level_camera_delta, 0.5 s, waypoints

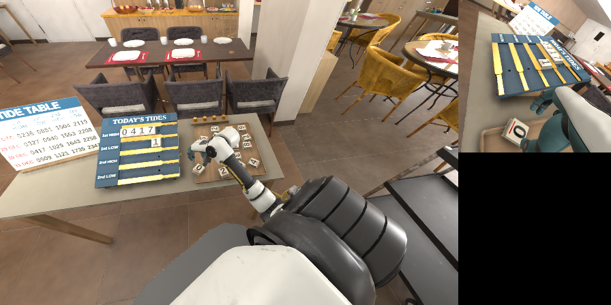R -131 588 420, -18 98 -4, -87 -14 47, 50, tips 15 14 125, 24 79 125, 6 79 125, -10 40 66, -21 39 59. Base. Head -40 50. Camera 674, 1 78 62, 100 -2 0

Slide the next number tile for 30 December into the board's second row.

R495559497499500500501t500500500i500500500m500500500r500500500l501500500 B500500500 E501500
